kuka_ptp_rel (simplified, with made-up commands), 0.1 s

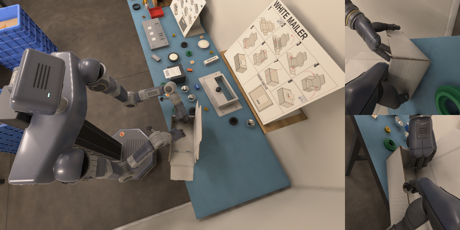R joints -2 21 -26 105 10 -90 -18, 453 -30 832, 6 -19 -98, 69 72 -9, 96, tips 15 -12 123, 21 106 124, 4 107 125, -13 107 122, -28 104 102. L joints 17 22 -15 91 52 -81 -106, 540 102 835, 62 -15 -77, 15 99 -7, 11, tips 13 -33 125, 21 -58 125, 4 -58 125, -12 -58 122, -28 -57 110. Torso joints 534. Base. Camera 459 -272 1824, -1 38 -93, 100 -3 -2

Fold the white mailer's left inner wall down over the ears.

L: PTP_REL {A1 0.05, A2 0.07, A3 0.02, A4 0.15, A5 0.02, A6 -0.18, A7 0.13}
L: GRIP(21.9)
L: SET_thumb({thumb_x 0.5, thumb_y 3.6, thumb_z 0.3})
L: SET_index({index_x 0.0, index_y -3.7, index_z -0.1})
L: SET_middle({middle_x 0.0, middle_y -3.4, middle_z -0.1})
L: SET_ring({ring_x 0.0, ring_y -3.9, ring_z -0.1})
L: SET_little({little_x 1.0, little_y -5.5, little_z -0.5})
